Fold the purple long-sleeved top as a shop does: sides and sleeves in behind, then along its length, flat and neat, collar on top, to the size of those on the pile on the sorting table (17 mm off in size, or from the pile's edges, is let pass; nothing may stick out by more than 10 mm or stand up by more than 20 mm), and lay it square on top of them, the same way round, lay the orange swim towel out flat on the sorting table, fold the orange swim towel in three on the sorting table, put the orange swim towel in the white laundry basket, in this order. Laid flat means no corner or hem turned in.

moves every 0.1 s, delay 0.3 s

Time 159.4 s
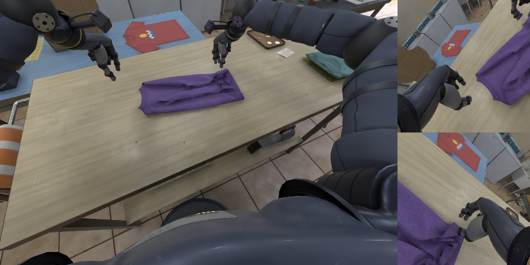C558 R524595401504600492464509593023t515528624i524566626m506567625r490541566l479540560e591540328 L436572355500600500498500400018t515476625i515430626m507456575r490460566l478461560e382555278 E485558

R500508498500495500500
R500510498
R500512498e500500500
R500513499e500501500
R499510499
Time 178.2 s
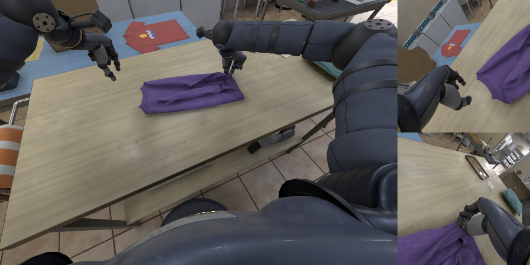C558 R534602392500600500563500578000t518546622i525553625m505553624r490542556l478542551e586541330 L436572355500600500498500400018t515476625i515430626m507456575r490460566l478461560e382555278 E485558

Rt498480504i499511501m502513502
Rt498483502m501508501r500501503l500500502
Rt499489501i499502500m501502500r500500501
Ri500499500m500499500
Rt500497500l500500501
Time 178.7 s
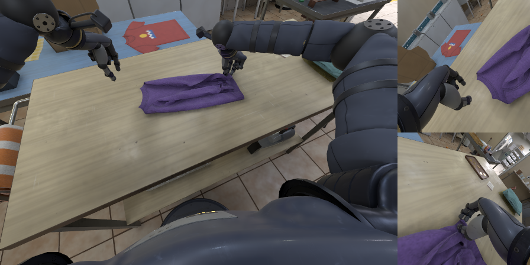C558 R534602392500600500563500578012t516535623i524563625m505562625r490540564l478540557e586541330 L436572355500600500498500400018t515476625i515430626m507456575r490460566l478461560e382555278 E485558

Rt500499500
Rt500501500
Rt500502500
Rt500503500
Rt500503500
Rt500503500
Rt500503500
Rt500503500
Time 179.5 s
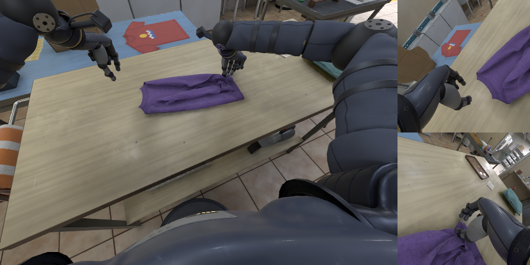C558 R534602392500600500563500578026t515525624i524566626m506566625r490540566l478540559e586541330 L436572355500600500498500400018t515476625i515430626m507456575r490460566l478461560e382555278 E485558

hold
Rt500501500
hold
R501498499500499500500
R501495498500498500500
R502491497500496500500
R502488495500494500500
R502486495500492500500
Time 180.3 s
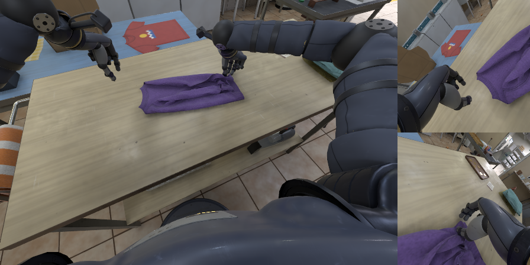C558 R534602392500600500562500578022t515528624i524566626m506566625r490540566l478540559e587541330 L436572355500600500498500400018t515476625i515430626m507456575r490460566l478461560e382555278 E485558

R503486497500489500500
R503488499500486500500
R503490500500484500500e517494490
R503490500500482500500e516494490
R504490500500481500500
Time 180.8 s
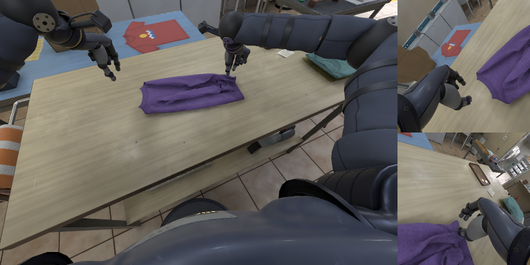C558 R535595390500600500550500587022t515528624i524566626m506566625r490540566l478540559e592539328 L436572355500600500498500400018t515476625i515430626m507456575r490460566l478461560e382555278 E485558

R505491500500481501500
R506492501500482501500
R505494501500484500500
R503495501500487500500
R502497501500492500500
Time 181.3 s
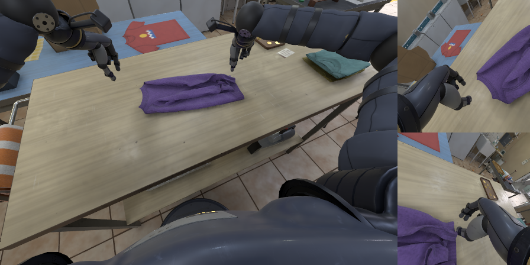C558 R537590390500600500518500598022t515528624i524566626m506566625r490540566l478540559e600537322 L436572355500600500498500400018t515476625i515430626m507456575r490460566l478461560e382555278 E485558

hold
hold
hold
R499502498t500499500i500501500m500501500
R498504495500501500500
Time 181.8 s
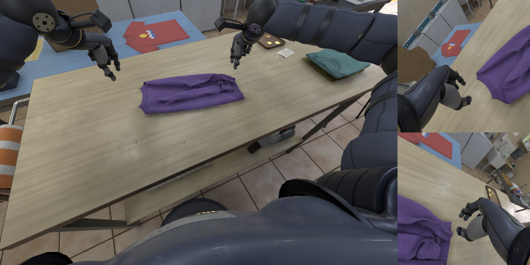C558 R539588391500600500502500600022t515528624i524566626m506566625r490540566l478540559e605538319 L436572355500600500498500400018t515476625i515430626m507456575r490460566l478461560e382555278 E485558

R497507493500502500500
R497508493500502500500t500499500
R497509493500502500500
R497509494500503500500
R498510495500503501500
R498510496500502501500e500500500
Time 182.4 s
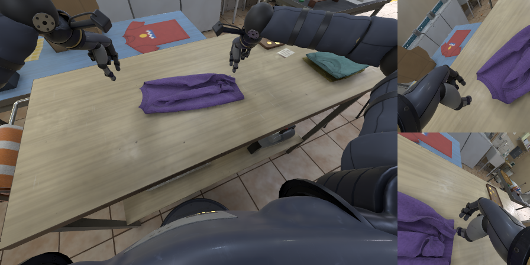C558 R537591388500600500504500600024t515527624i524567626m506567625r490540566l478540559e605539319 L436572355500600500498500400018t515476625i515430626m507456575r490460566l478461560e382555278 E485558

R499510497
R499510497
R499511498
R500511499
R500509499
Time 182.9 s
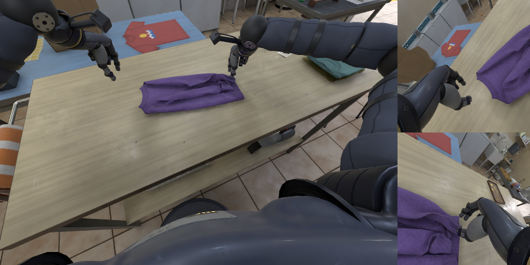C558 R536596386499600500508500600025t515527624i524567626m506567625r490540566l478540559e604539320 L436572355500600500498500400018t515476625i515430626m507456575r490460566l478461560e382555278 E485558

R500506499500501500500
R500503500
hold
hold
hold
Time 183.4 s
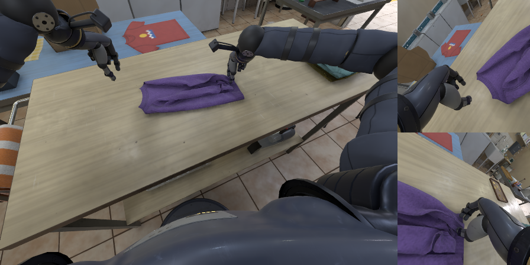C558 R536601385499600500508500600025t515527624i524567626m506567625r490540566l478540559e604541320 L436572355500600500498500400018t515476625i515430626m507456575r490460566l478461560e382555278 E485558

R500500499t500505500i500494500m500495500
hold
R499501498t500505500i500494500m500495500
R499501498t500505500i500494500m500495500
R499501497500500499500t500505500i500494500m500495500
R499501498t500505500i500493500m500495500
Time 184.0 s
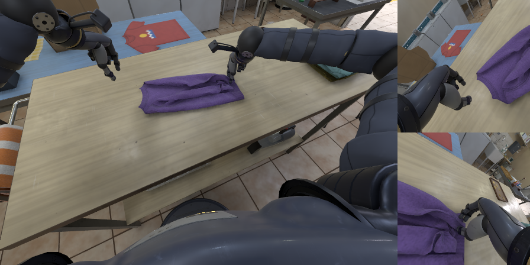C558 R536601385499600500509500600016t515531624i524562626m506562625r490540566l478540559e604542320 L436572355500600500498500400018t515476625i515430626m507456575r490460566l478461560e382555278 E485558

R499501498t500505500i500493500m500495500
Rt500506500i500492499m500495500
R500500499t501506500i499491498m500494500
Rt501507500m500494500
Rt501505499m500493499
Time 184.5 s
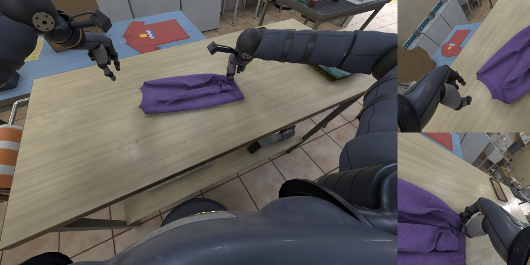C558 R536602384500600500509500600003t514537625i524554627m506555626r490540566l478540559e604542320 L436572355500600500498500400018t515476625i515430626m507456575r490460566l478461560e382555278 E485558

Rt501512496i498494498m500495497
Rt503527489i495487495m499489493r500501498l501500498
Rt505540480i493480491m498483489r500500497
Rt506542477i493479489m497481488l501500497
Rr500500497
Rt507538479m499488492r500500497l500500498
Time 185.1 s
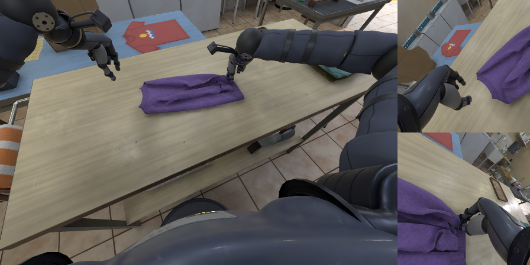C558 R536602384500600500509500600000t515538626i524551626m507551626r490540565l478540559e604542320 L436572355500600500498500400018t515476625i515430626m507456575r490460566l478461560e382555278 E485558

Ri492479490r500500497l500500498
Rr500500497l500500498
Rl500501498
Rr500501497l500501498
Rl500501498
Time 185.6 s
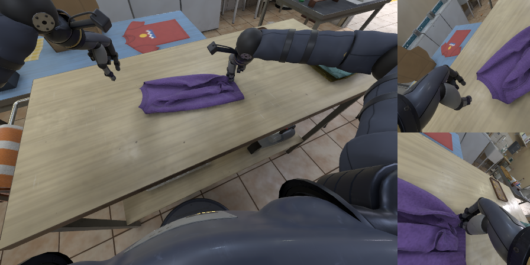C558 R536602384500600500509500600000t514543624i525551626m505545623r491540561l479540555e604542320 L436572355500600500498500400018t515476625i515430626m507456575r490460566l478461560e382555278 E485558

R499498500500498500500
R499495501500497500500r499501499l500501499
R499492503500496500500
R499490504501495500500r499501499
R499490505501494501500r500502499
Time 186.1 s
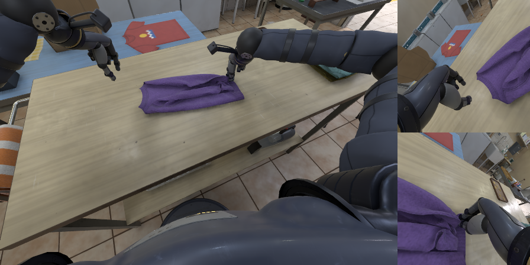C558 R535601384500600500507500600000t515544624i526550626m505545623r491541557l478541552e604542320 L436572355500600500498500400018t515476625i515430626m507456575r490460566l478461560e382555278 E485558

R499491505500494501500
R498493506500494500500i491480490
R498494507500494500500
R498494509500495500500
R498494510500495500500i491479490
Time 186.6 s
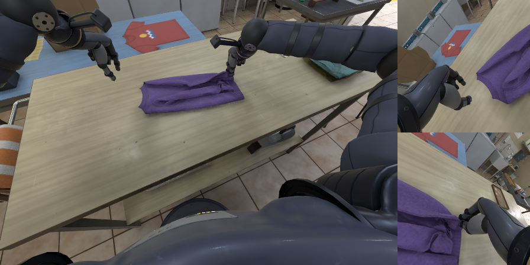C558 R535597386500600500498500600000t515544624i526550626m505545623r490543556l478542551e605541319 L436572355500600500498500400018t515476625i515430626m507456575r490460566l478461560e382555278 E485558

R497495510500495500500
R497496510500495500500e495495503
R498498509500496500500
R499499507501497500500
R500500504
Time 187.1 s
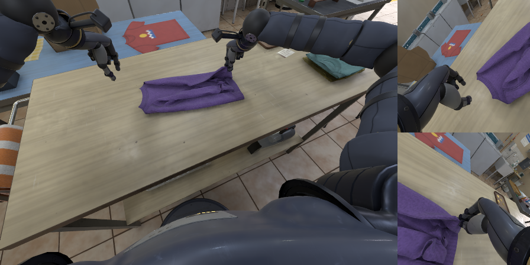C558 R534594391500600500488500599000t515545624i526551626m505545623r490543556l478542551e604540320 L436572355500600500498500400018t515476625i515430626m507456575r490460566l478461560e382555278 E485558

hold
hold
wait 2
R499500502
R499500504499499500500
R499501507
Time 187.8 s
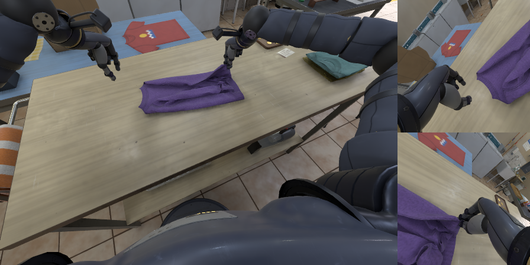C558 R533594394500600501484499599000t515545624i526550626m505545623r490543556l478542551e602539321 L436572355500600500498500400018t515476625i515430626m507456575r490460566l478461560e382555278 E485558

R499501509500499500500
R498502510500499500500
R498502510500499500500
R498503509500498500500
R498503509
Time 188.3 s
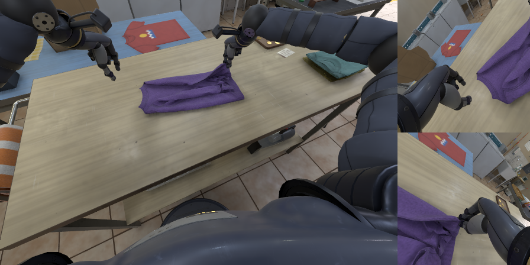C558 R533594397500600500483500599000t515545624i526550626m505545623r490543556l478542551e601539322 L436572355500600500498500400018t515476625i515430626m507456575r490460566l478461560e382555278 E485558

R499504508500499500500
R499505508500498500500
R499505508
R498505508500499501500
R498505506500499501500
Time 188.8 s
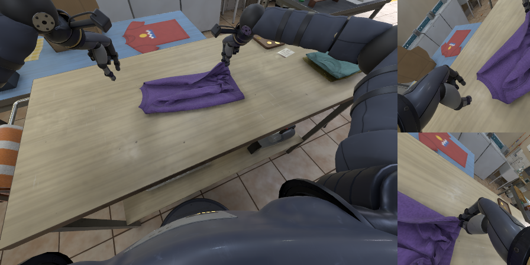C558 R532596402500600499481501598000t515545624i526550626m505545623r490543556l478542551e598540325 L436572355500600500498500400018t515476625i515430626m507456575r490460566l478461560e382555278 E485558

R499504504
hold
hold
hold
R501499499504500501500
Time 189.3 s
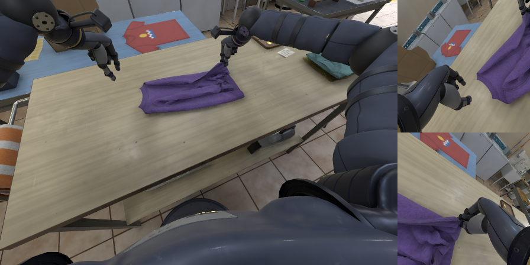C558 R531599405499600499478501598000t515545624i526550626m505545623r490543556l478542551e595542326 L436572355500600500498500400018t515476625i515430626m507456575r490460566l478461560e382555278 E485558

R502499497508500502500
R503499495511500503500
R503498493513500504500
R502499492515500505500
R502500492515500505500e517507488
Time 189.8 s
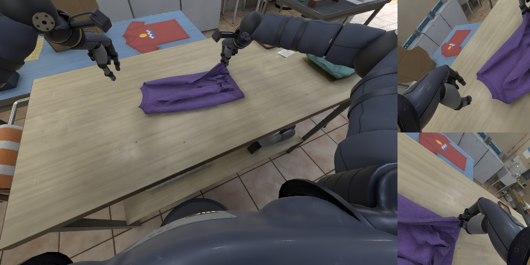C558 R532598405498600507478493597000t515545624i526550626m505545623r490543556l478542551e598543325 L436572355500600500498500400018t515476625i515430626m507456575r490460566l478461560e382555278 E485558

R502501491514500505500
R503502489514501505500
R503503488514502505500
R503502489513502506500
R502502490512502506500
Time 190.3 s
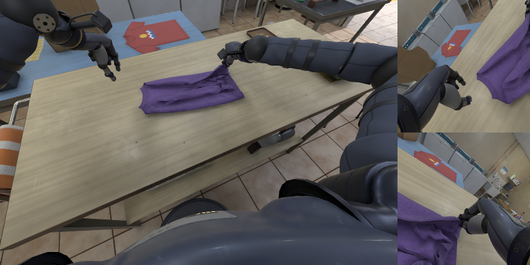C558 R532598402490595530480468593000t515545624i526550626m505545623r490543556l478542551e607547318 L436573355500600500498500400018t515476625i515430626m507456575r490460566l478461560e382555278 E485558

R502504490511502505500
R502505490510502504500
R503505491509501504500
R502505493507501504500
R501504495505501503500
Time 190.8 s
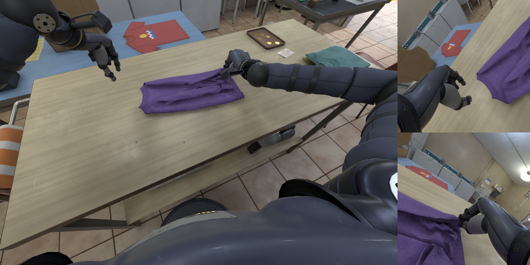C558 R534600397483583553488445582000t515545624i526550626m505545623r490543556l478542551e614555312 L436573355500600500498500400018t515476625i515430626m507456575r490460566l478461560e382555278 E485558

R500502498
R500501500501500500500
R500500500
hold
hold
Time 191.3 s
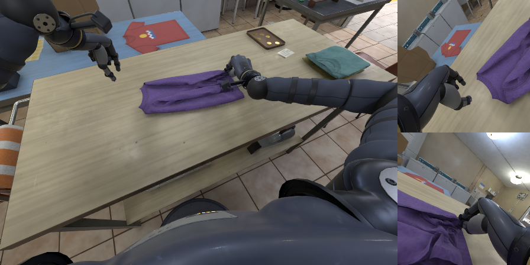C558 R534601394480577561492437577000t515545624i526550626m505545623r490543556l478542551e615560309 L436573355500600500498500400018t515476625i515430626m507456575r490460566l478461560e382555278 E485558

R500500499
R500501497
R501501496501500501500
R501501495502500501500
R501501495
R501502495501500500500
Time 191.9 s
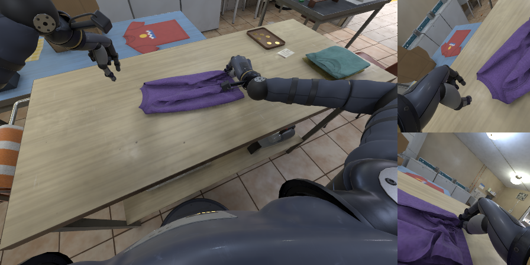C558 R534601393480576561492436577000t515545624i526550626m505545623r490543556l478542551e616560309 L436573355500600500498500400018t515476625i515430626m507456575r490460566l478461560e382555278 E485558

R501502496501500501500
R501501497
R500500498
hold
hold
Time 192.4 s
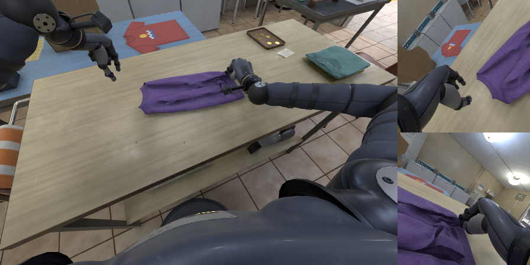C558 R535602391479574563493434575000t515545624i526550626m505545623r490543556l478542551e617561308 L436573355500600500498500400018t515476625i515430626m507456575r490460566l478461560e382555278 E485558

hold
Rt505531483i492482492m499491494r500500501
Rt502514493i496494497m500502499r500498503l501499503
Rt501493500i498508500m501514502r500499505l501497505
Rt500485501i499509499m501517503r500498505l500498504
Rt501484501i499512499m501515503
Rt500487500i499511498r500500502l500500502
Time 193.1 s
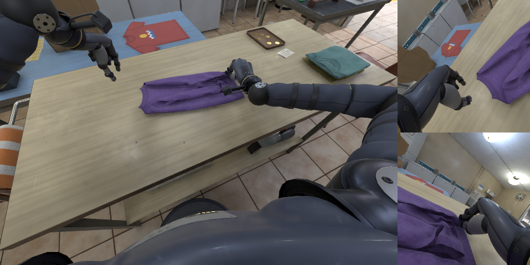C558 R535602391478574563493434575000t514544624i525551626m506547622r490542558l479541553e617561307 L436573355500600500498500400018t515476625i515430626m507456575r490460566l478461560e382555278 E485558

Rt500495500i499505500r500500502
Rt500496500r500500502
Rt500499501i500502501m500499500r500499503l501500503
Rt500505500i500500499m500497499r500500502l501500501
Rt501510498i500497499m499494498r500500498l500501498
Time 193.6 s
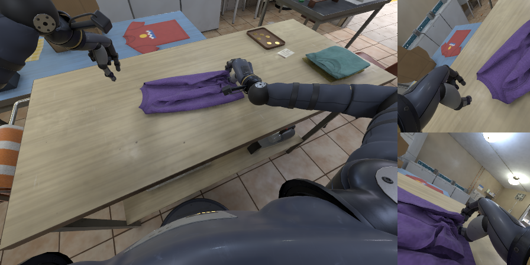C558 R535602391478574563493434575019t515530624i523565625m507564625r490541563l478539557e617561307 L436573355500600500498500400018t515476625i515430626m507456575r490460566l478461560e382555278 E485558

Rt501511497i499495499m499494498l500500497
Rt500507498i500497500r500500497l501500497
Rt500501500m500499500r500500497l501501498
Rt499497502i500501501m501501501l501501498
Rt499496502r500500497l500500498
Rt499496501r499501499l500500499
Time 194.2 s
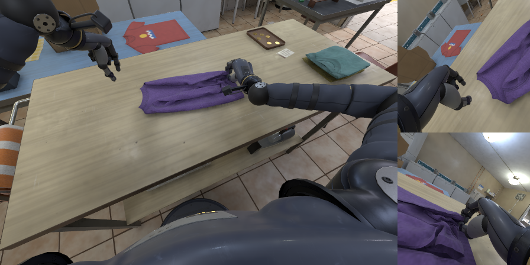C558 R535602391478574563493434575003t516541621i523561624m506557623r490540562l479539556e617561307 L436573355500600500498500400018t515476625i515430626m507456575r490460566l478461560e382555278 E485558

Rr499501500l500500501
R502499499t500498501m500501501
R506497497499500499500t500495501i501503500m500504501r500500502
R510493495498500499500t500490501i501505500m500509501r501498503l500499504
R512490494497500499500t500490500i500506500m500510500r501498504
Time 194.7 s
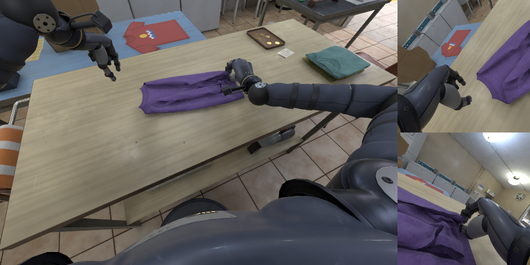C558 R535602391478574563493434575008t515537623i523562625m507558624r490541560l479540554e617561307 L436573355500600500498500400018t515476625i515430626m507456575r490460566l478461560e382555278 E485558

R512487495494499497500i500504500r500499503l500499504
R510485497489499495500
R507482499486499494500r500501501
R504481500485498494500r500501501e501479502
R502481501484498494500r500501501
